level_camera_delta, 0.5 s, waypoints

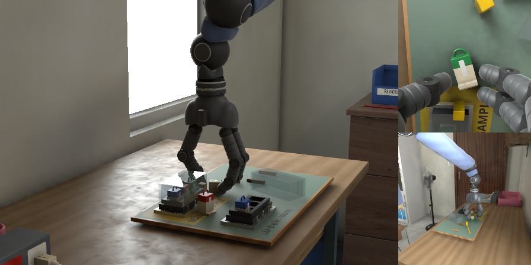R 28 363 1207, 3 100 0, 90 -3 -44, 32, tips 0 -27 177, 15 27 178, -15 27 178. Camera 406, 0 21 98, 100 0 0

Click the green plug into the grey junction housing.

R503488521444501507499t500499500i500500500m500499500
